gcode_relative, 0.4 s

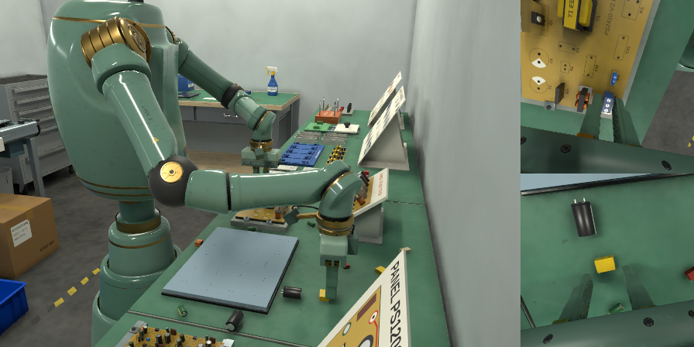R 472 -431 830, 0 0 -100, 21 98 0, 42. L 362 81 844, 0 0 -100, -94 33 0, 16. Base. Camera 297 -1138 1306, 5 95 -32, 100 -5 0

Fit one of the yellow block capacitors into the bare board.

T1 G91 G1 X-0.3 Y0.2 Z-8.0
T2 G91 G1 X-0.5 Y0.0 Z5.6 A0.0 B0.0 C0.0 S26.1
